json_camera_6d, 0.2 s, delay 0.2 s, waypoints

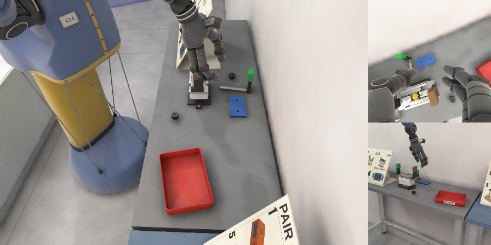R 97 -177 868, 47 63 62, -43 78 -45, 61, tips 0 -43 177, 15 41 178, -15 41 178. Camera 719, -5 -68 -73
{"arm": {"position": [0.097, -0.177, 0.868], "rotation": [0.768, 0.057, -0.638, -0.434, 0.778, -0.454], "gripper": 0.061, "thumb": [0.000, -0.043, 0.177], "index": [0.015, 0.041, 0.178], "middle": [-0.015, 0.041, 0.178]}}

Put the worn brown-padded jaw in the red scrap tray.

{"arm": {"position": [0.066, -0.189, 0.866], "rotation": [0.805, -0.152, -0.573, -0.256, 0.783, -0.567], "gripper": 0.063, "thumb": [0.000, -0.043, 0.176], "index": [0.015, 0.041, 0.178], "middle": [-0.015, 0.041, 0.178]}}
